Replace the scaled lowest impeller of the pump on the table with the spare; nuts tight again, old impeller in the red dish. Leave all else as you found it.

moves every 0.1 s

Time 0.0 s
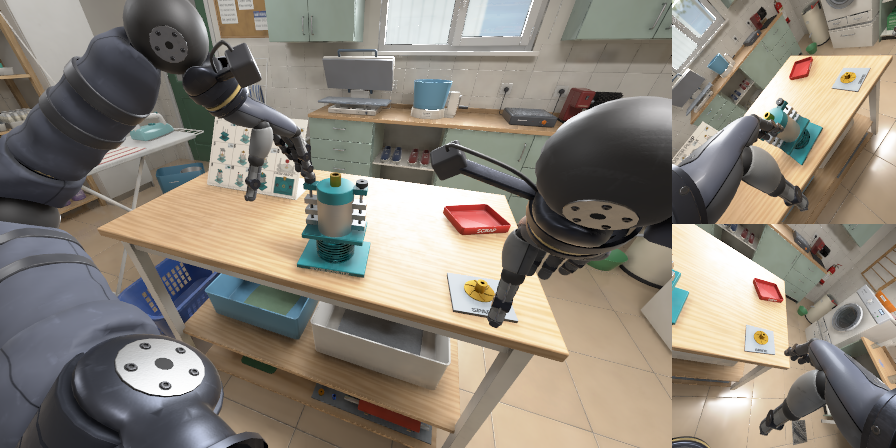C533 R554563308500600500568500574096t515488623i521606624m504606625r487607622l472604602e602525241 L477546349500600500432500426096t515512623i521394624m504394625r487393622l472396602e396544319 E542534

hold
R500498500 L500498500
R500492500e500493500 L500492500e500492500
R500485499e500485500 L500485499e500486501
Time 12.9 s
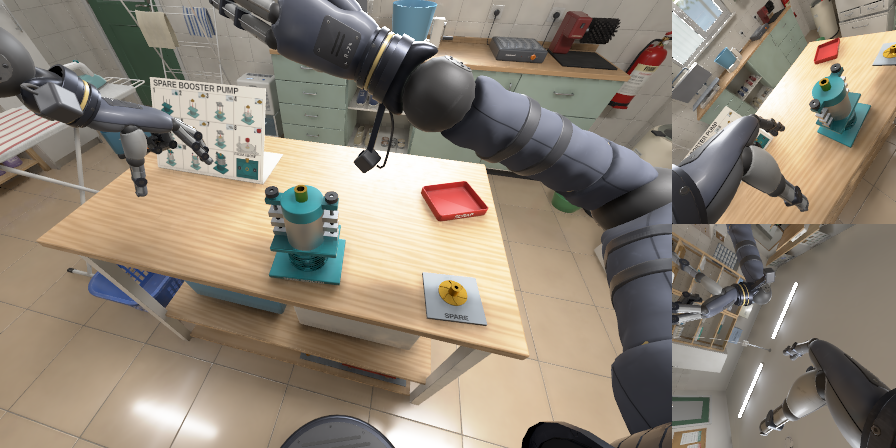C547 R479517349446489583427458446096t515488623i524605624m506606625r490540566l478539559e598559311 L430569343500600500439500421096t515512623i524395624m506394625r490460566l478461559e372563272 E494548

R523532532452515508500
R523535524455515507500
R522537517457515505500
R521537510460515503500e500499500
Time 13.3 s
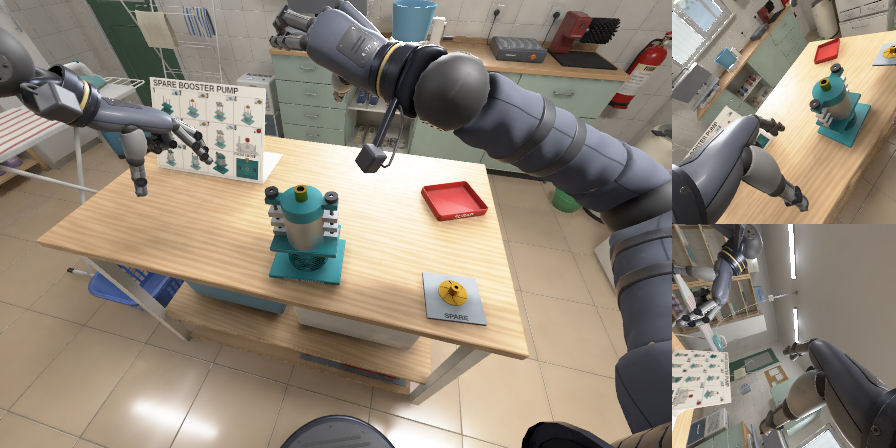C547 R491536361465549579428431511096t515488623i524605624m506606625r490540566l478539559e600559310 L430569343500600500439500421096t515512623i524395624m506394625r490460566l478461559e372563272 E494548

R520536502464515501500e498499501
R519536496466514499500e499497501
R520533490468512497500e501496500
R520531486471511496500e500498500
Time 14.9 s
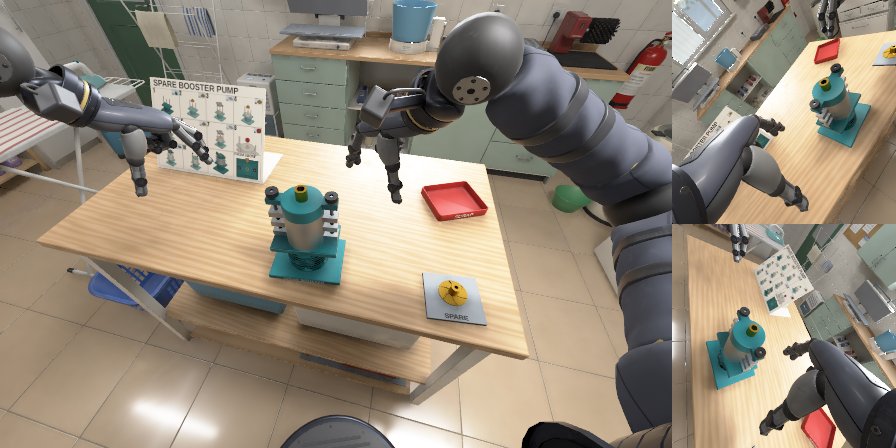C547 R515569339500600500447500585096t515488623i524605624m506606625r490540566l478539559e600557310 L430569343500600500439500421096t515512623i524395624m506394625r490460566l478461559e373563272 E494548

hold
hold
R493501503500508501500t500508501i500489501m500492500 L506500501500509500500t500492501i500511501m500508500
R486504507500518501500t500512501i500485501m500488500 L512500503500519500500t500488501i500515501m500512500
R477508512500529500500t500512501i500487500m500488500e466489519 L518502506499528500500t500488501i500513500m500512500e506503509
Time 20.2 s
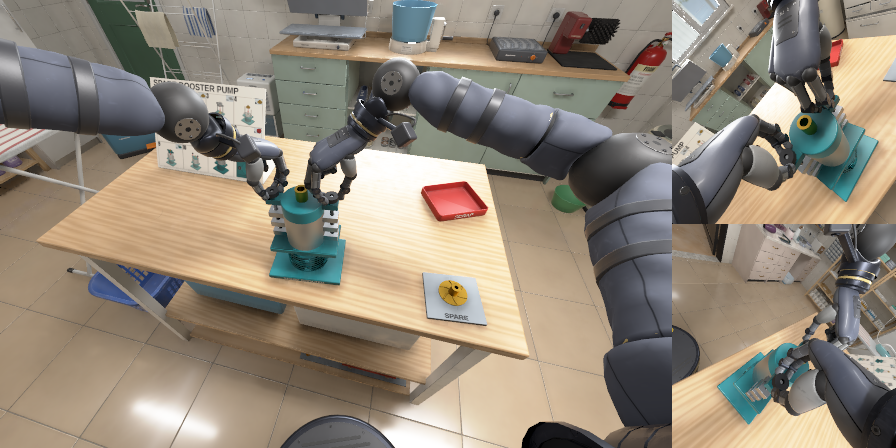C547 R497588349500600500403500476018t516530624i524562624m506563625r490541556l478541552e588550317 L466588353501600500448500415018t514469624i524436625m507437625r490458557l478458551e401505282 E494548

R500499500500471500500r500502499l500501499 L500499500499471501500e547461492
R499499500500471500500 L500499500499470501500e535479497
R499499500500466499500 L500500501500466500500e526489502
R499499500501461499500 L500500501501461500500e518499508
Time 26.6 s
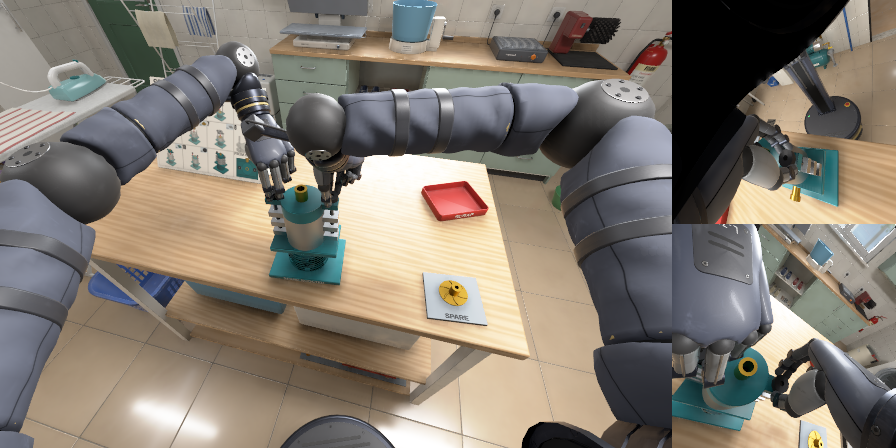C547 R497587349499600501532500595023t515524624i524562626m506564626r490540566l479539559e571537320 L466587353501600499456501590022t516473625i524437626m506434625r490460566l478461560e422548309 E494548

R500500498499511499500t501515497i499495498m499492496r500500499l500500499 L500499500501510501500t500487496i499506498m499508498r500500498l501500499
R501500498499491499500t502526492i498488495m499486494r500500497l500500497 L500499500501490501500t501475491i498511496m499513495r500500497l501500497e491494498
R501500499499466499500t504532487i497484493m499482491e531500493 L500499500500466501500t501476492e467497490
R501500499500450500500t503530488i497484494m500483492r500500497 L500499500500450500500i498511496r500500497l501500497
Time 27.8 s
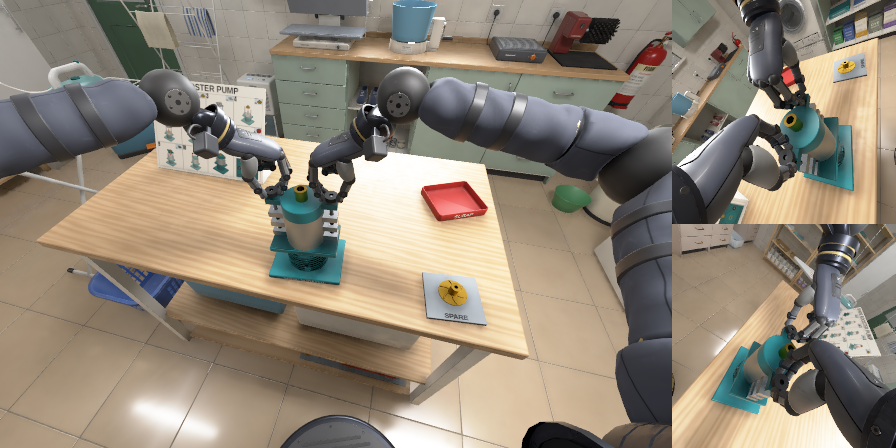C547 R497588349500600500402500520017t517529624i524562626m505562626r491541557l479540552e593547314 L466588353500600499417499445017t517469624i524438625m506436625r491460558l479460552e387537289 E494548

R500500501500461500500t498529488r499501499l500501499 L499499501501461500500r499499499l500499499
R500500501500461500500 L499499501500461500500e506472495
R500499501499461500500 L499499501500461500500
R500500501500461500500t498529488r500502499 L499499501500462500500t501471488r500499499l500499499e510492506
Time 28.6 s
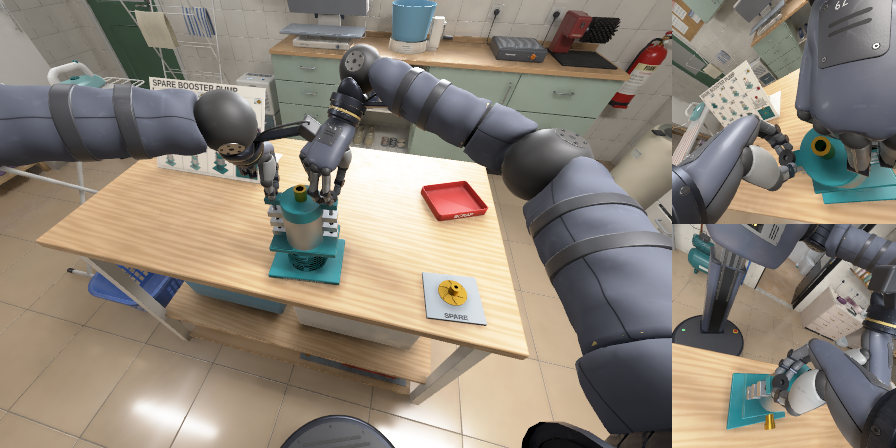C547 R497587349499600500442499418017t516529624i524562626m505562626r490543556l478541551e568552322 L466587353501600501517500401017t517470624i524438625m506437625r490457556l478458550e397527292 E494548

L498499500
hold
Rt498526490i498485494m500484493 Lt501473489i498514495m499514493
Rt499512497i499493498m501493497 Lt500487496i499506498m500507497
R498499501500502499500t500499500i500501500m501500500 L498499500499501500500t500501500i500499500m500499500
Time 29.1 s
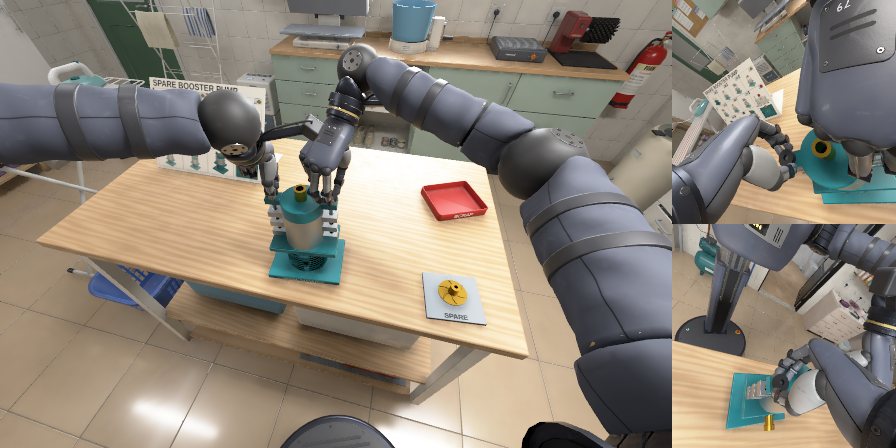C547 R497587349499600500443499418018t516529624i524562626m505562626r490543556l478541551e566552323 L466587353500600501518500402019t517471624i524438625m506436625r490457555l478458550e398526293 E494548

R498500501500517499500t500498500i499502500m500502500e516497497 L498499500499516500500t500502500i499498500m500498500e499499498
R499500501500537500500t500497500i499503500m499503500 L498500500499537500500t500502500i500497500m500497500e474511485
R500500500500546500500t499497500i499503500m499504500 L498500499500547499500t499502500i500496500m500496500e471515482
R500500500500544501500t500494500i500507500m500507500r500499502l500499502 L499500499500546499500t498505500i500493500m500495500r500501502l500501501
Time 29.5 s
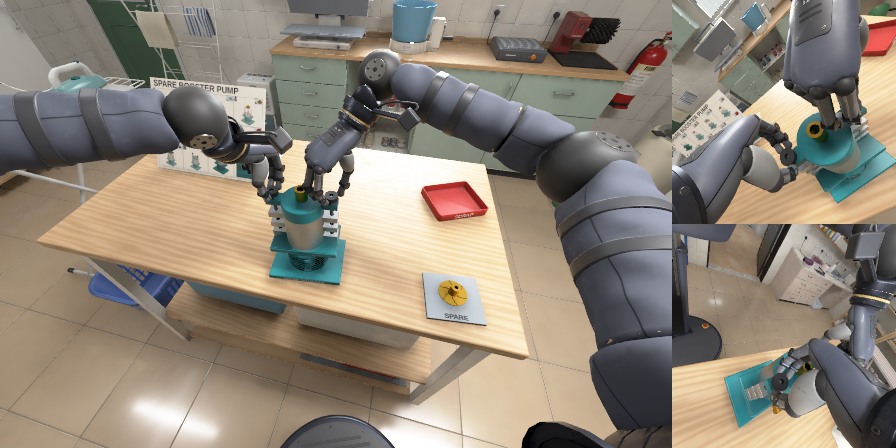C547 R497588349501600500410501457026t515525624i523566626m504566626r490543556l478541551e579552320 L466588353499600499467499406026t517474624i524433625m506432625r490457555l478458550e390530289 E494548

R500499500500542501500t500496500m501505499r500498506l500499503e536493486 L501499500501543499500t498504500i499494500m500496500r500502506l501502505
R501499500500541501500t500499500i500504499m502504499r500499504 L501500500501542499500r500502504l500502504
R500499500500540501500r500497504l501499505e524478487 L501499500500540499500i500499500r500503504l501501506e496525503
R500500499500540500500m501501500r500498504 L500499500500540499500i500501500r500502504e501538509
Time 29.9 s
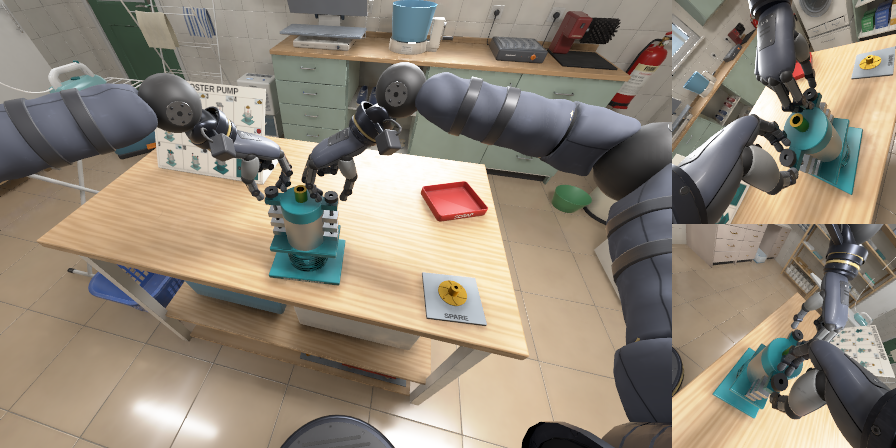C547 R497587349500600500401500517033t516523624i523571625m506571625r490540561l479540556e591546314 L466587353499600500419499442034t515477624i524428625m506429625r490460561l478461556e386538287 E494548

R500500499500540500500l500500503 L500500501500541499500l501500504e509544515
R499500500500541501500l500500502 L499501501500541499500l500500502e517539519
R500500500500542501500r500500502e495489500 L500501500500542499500r500500502
R500499500500544500500e490507507 L500500500500544500500l500500501
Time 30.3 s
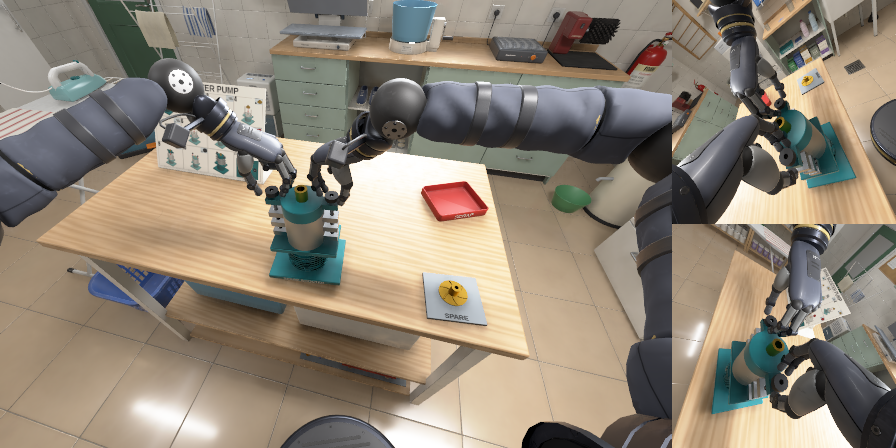C547 R497587349500600500429500571033t516523624i523571625m506571625r490539565l479540559e594537312 L466587353501600500400501501033t515477624i523429625m506429625r490461565l478461559e393553295 E494548

R500500500500546500500t499503500i500497500m500496500r500501502l500499501e479514513 L501500500500546500500t500496500i500503500m500504500r500499502
R500500500500551500500t499504500r500501501 L501500501500550500500t500495500i500504500m500505500
R500500500499553500500i500497500m500495500 L500500500501552501500i500504500m500505500
R499499500500545500500t500504500i500497500m500495500 L500499500501544501500t500496500i500504500m500505500
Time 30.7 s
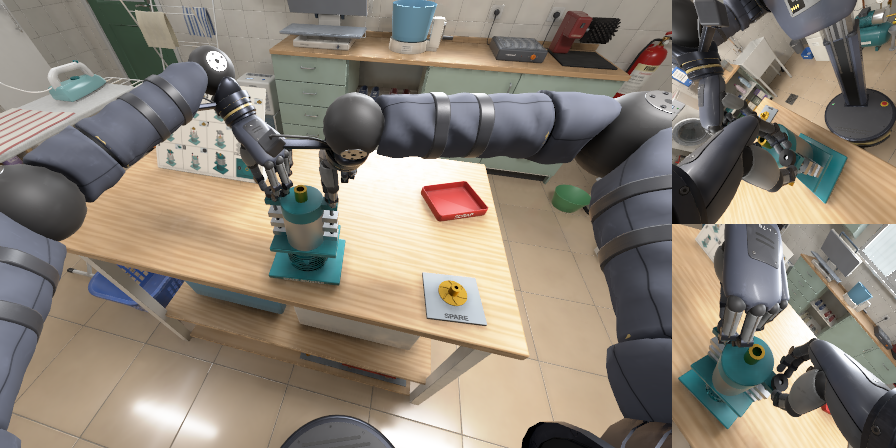C547 R497587349499600500495500600026t514526624i523568625m506567625r490540566l478539559e582539317 L466587353501600500427501568025t516473624i523433625m506434625r490460566l479460560e411553305 E494548

R499500499500535499500t500504500i500497500e467492508 L500499500500534501500t499496500i500504500m500505500e536489513
R500500499499530499500t501499500i500497500m500495500 L500500500500530501500t499501500i500504500m500501500e531482509
R500500500499526499500i500497500m500501500 L500500500501526501500i500502500m500499500e524477505
R500500500499515499500i500497501 L499500500501514501500t500492498i500502499m500503498r500500499
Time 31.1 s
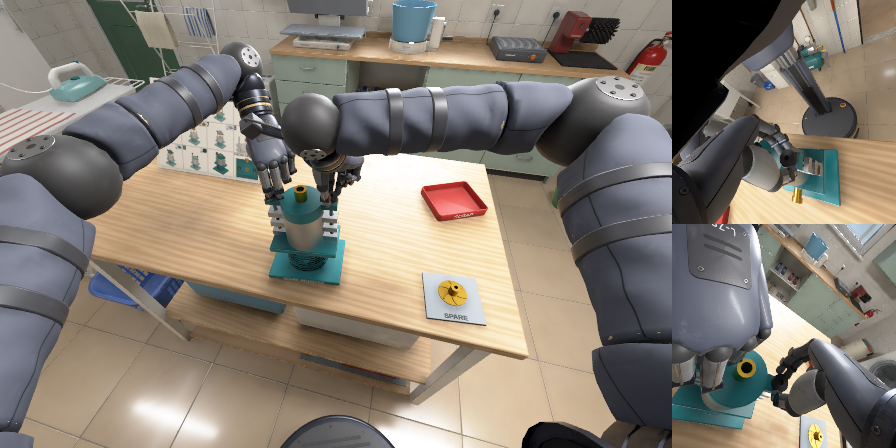C547 R496588349499600500536500593024t515525624i523564625m506565626r490540566l478539559e569536320 L466587353501600500460501592024t515474625i524435626m506435625r490460566l479460560e424547309 E494548

R500501499500498499500i500497501m500501500 L499500500500497501500t501484496i499506498m500508497r500500497l500500497e498491498
R499500499500473499500i500496500 L499500500500473501500t501486496m500507497l501500497e473496491
R500500499499453499500i500493500 L499499500500454501500t502485496i499507498m500508497r500500497
R500499499500446500500t500506499i500496499m500497499 L499499500500445500500t503484496i499508498m500509497r500500497l501499498
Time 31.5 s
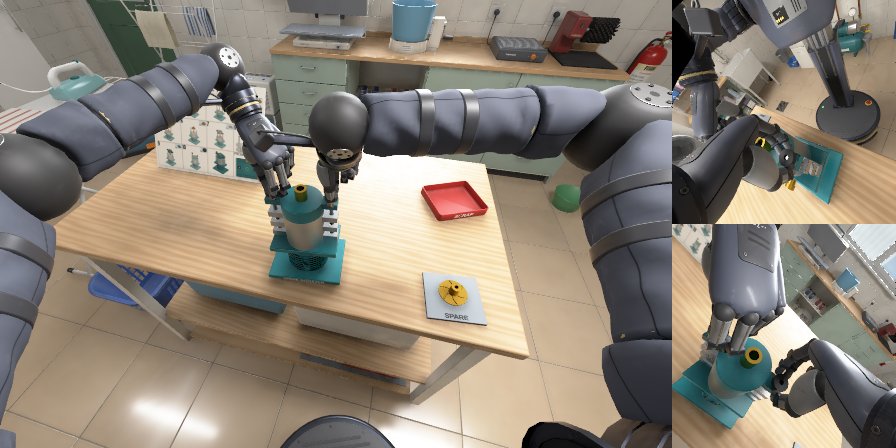C547 R497587349500600500490500600024t515525624i524563627m506565626r490540566l478539559e578537318 L466587353499600500423500564020t514471624i524436625m506436625r490460563l479460557e414545306 E494548

R500500499500445501500t501515496i499492497m500493497r500500497l501501498e543513486 L499499500500444499500t504482494i499509497m499510496l500500498
R500500498500448500500t502523494i498488495m500490496e535506486 L499499500501448499500t504479493i498511497m499511496r500500497l500500498
R500499499500452501500t502522493i498487495r500500497l501501497 L499499499501452499500r500500497l500500498
R500499499500454501500i498485495m499491496r500500497 L499499499500454499500l500499498
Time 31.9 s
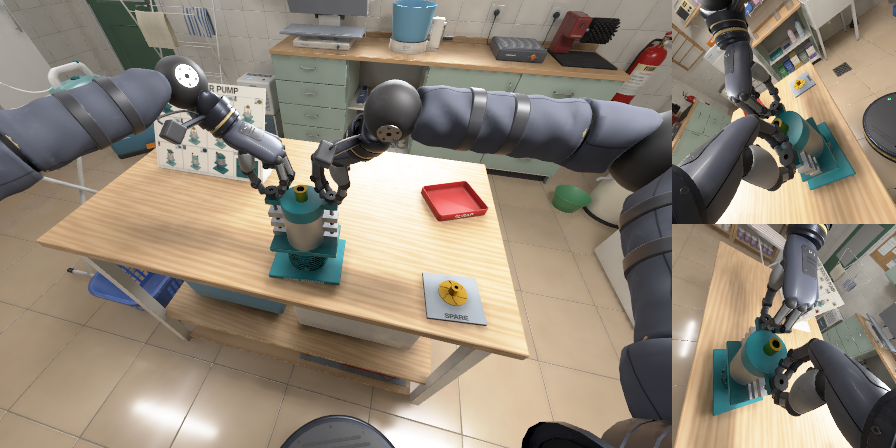C547 R497588349501600500431501572019t515529624i524563626m507563625r490540563l479540557e592542313 L466587353499600500400499503019t515470624i524435625m506437625r490460560l479460554e394544295 E494548

R500499500500456501500r500500497l500500498 L500499500500455499500r500499497l500499498e476482477
R500499500500458501500t503520494i497485495m499490496r500500497l500500498 L500499500500457500500
R500499500500459501500r500500497l500500498e492508505 L500499499501459500500l500499498
R500499500500461500500 L500499500501461500500r499499499
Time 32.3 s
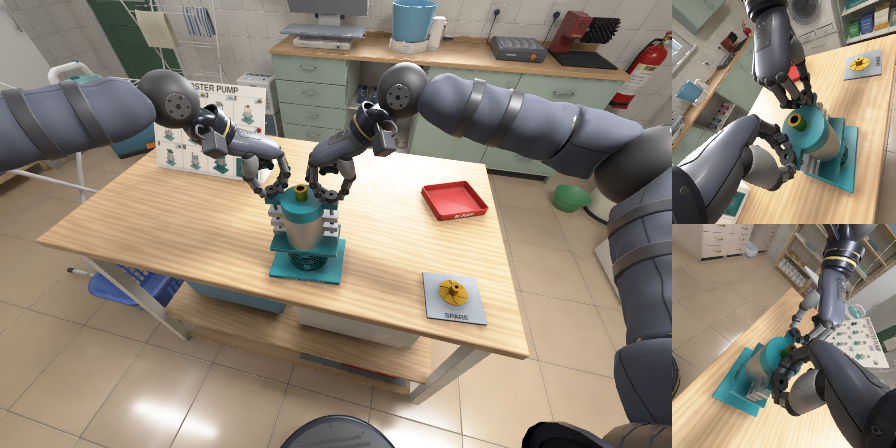C547 R497587349500600500400500509019t515529624i524563626m506562624r490540560l479540554e592547314 L466587353500600500423499436019t515470624i524435625m506437625r491459557l478459552e387534287 E494548

R500499500500462500500t503521493m500492497r500501497l500501498 L500499499500462499500
R500499500500461500500t502519494i497486495m500493497l500501498 L500499499500462500500
R500499500500461500500t502514496i498489496m500495498l500501498 L500499500500461500500t502480493i498512496r500498499e511488505
R500499500500459500500t501515496i498488496r499501498l500501498 L500500500500458500500e512505513
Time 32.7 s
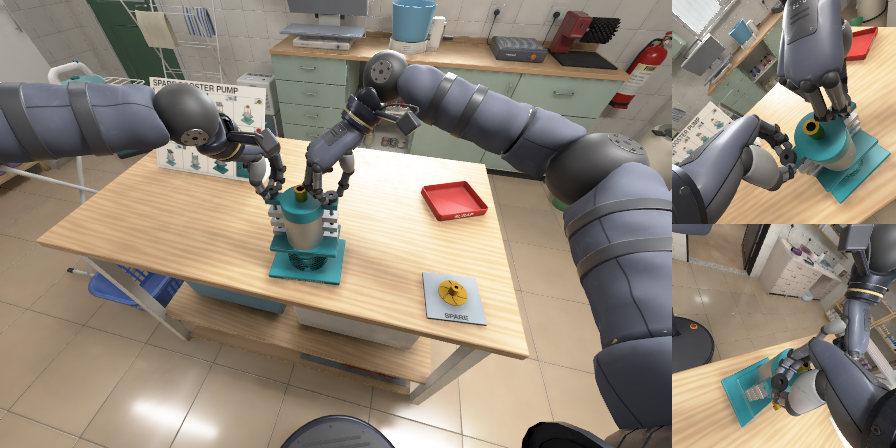C547 R497587349500600500412500453019t515528624i524563626m506562625r490541557l478541552e581552319 L466587353500600500470500405019t515470624i524435625m506438625r490458556l478458551e390526286 E494548

R500500500500452500500t501514496 L500500500500451500500e521506520
R500499500500457500500t501508498i499493498m500497499r500501500 L500499500500457500500t501489497i499506498m500506498
R500499500500478500500t500501500i500499500m500499500r501500501l500499501 L500499500500478500500t500499500i500501500m500501500r500501500
R500500500501504500500t500499500i500501500m500501500r501499501e505496499 L500499500500504501500t500501500i500498500m500498500
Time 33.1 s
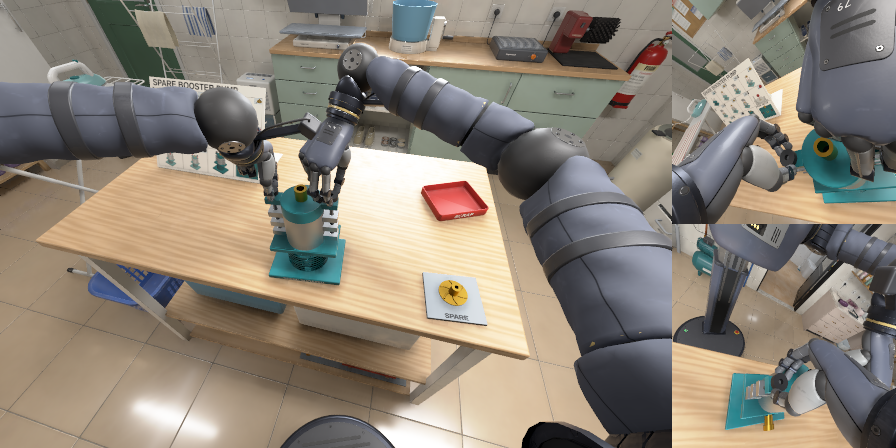C547 R496587349499600499441499419021t516527624i524564626m506562625r491542557l478541551e567552322 L466587353501600500515500401021t515472624i524435625m506438625r490457556l478458551e397526292 E494548

R500500500501530499500t499498500i499503500m500503500 L500500499500530501500t500502500i500496500m500497500
R501500500500545499500t500497500i499504500m500504500 L500500499500544500500t500502500i500496500m500495500e474510483
R501500500500546500500t500495500i499508500m500506500r500500502l501500502 L500500500500545499500t500504500i500495500m500493500r500501502l500501501
R500500499500543501500i500505499m500505500r499499504l501498503 L501499500500543499500i500497500m500494500r500501504l500501504e483514490
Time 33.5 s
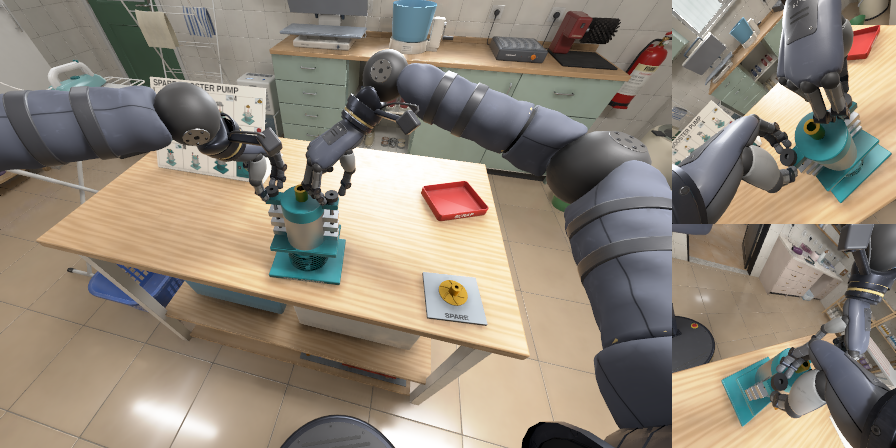C547 R497587349501600500405501467031t515523624i523570626m506568625r491541558l478541553e582551319 L466587353499600499457499410030t515475624i524430625m506431625r490458557l478459552e389530287 E494548

R500500499500541501500t500498500l501499505 L501499500500541499500r500503505l500501503
R500500500500540501500m500502500r499500506e526480487 L500499500500540499500r500501506l501501505
R500500500500540501500t500501500r500501504l500500503 L500500500500540499500l500500503e499535508
R500499499500540500500r500501503 L499500501501540499500r500499503l500500503e506544514
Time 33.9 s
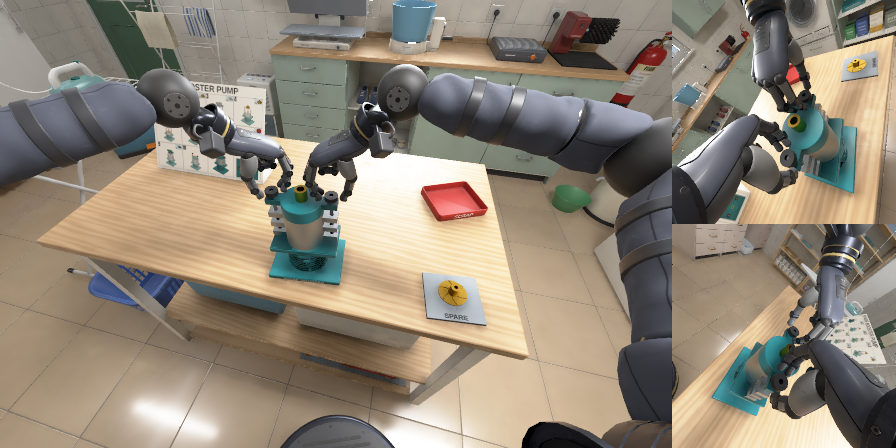C547 R497588349500600500404500527033t515522624i524571625m506571625r490540564l479539558e593544314 L466587353500600499413500451033t515477624i524429625m506429625r490460563l478460557e386541288 E494548

R500500499500540500500r500500502l500500502 L499501500500541500500r500500502l500500502e513543516
R500500500500541500500 L500501500500542500500r500500502
R500500500500544500500e491498505 L500501500500544500500r500500502
R500499500500546500500t500501500i500499500m500499500e483514512 L501499500500545500500t500498500i500501500m501501500l501501501
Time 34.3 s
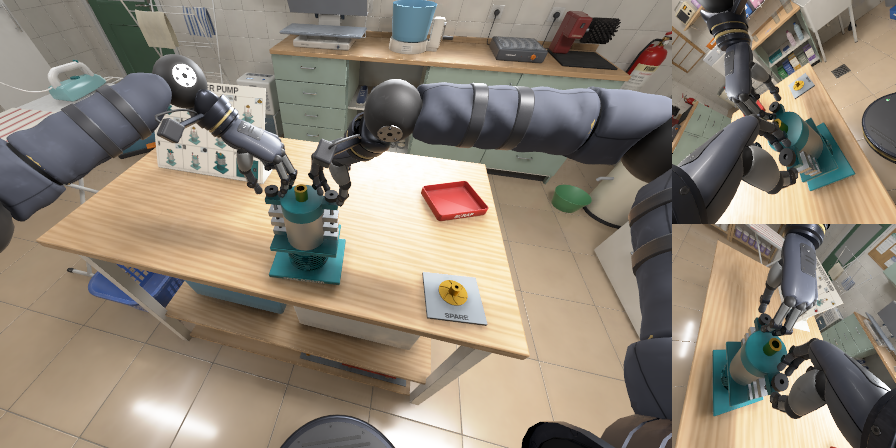C547 R497587349500600500432500573033t515523624i524571625m506571625r490540566l479539559e592538313 L466587353500600500400500504033t515477624i524429625m506429625r490460565l478460558e395553296 E494548

R500500500500549501500t500505500i500496500m500496500 L501500501500549500500t500495500i500504500m501505500
R499500500500553500500 L500501501501552500500
R499499501500547499500t500504500i500496500m500496500 L500500500501547500500t500496500i500504500m500505500
R499500500500537499500t500504500i500496500m500496500 L500499500500537501500t500496500i500504500m500505500
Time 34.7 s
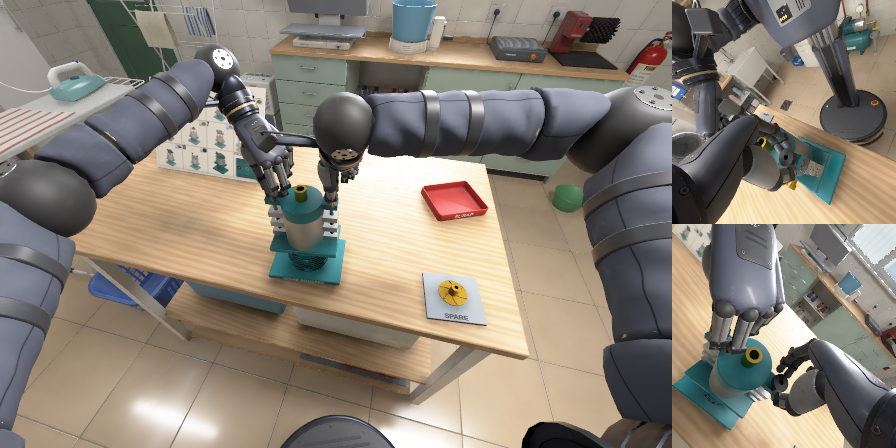C547 R497587349499600500498500600026t514526624i524567625m506567625r490540566l479539559e579538318 L466587353502600500428501570024t515473624i524433625m507433625r490460566l479461559e413553306 E494548

R500500499500531499500t501500500i500496500m500496500 L500499500500530502500t500496500i500504500m500505500e533485510
R500500499499528499500i500496500m501496500e473495505 L500500500501528502500t499501500i500504500m500499500e526476506
R500500500499519499500i500496500m501500500 L500500500501519501500i500505500
R500500499500506499500i500498500 L500500500501506501500t499496499i500501500m500502499e505489500
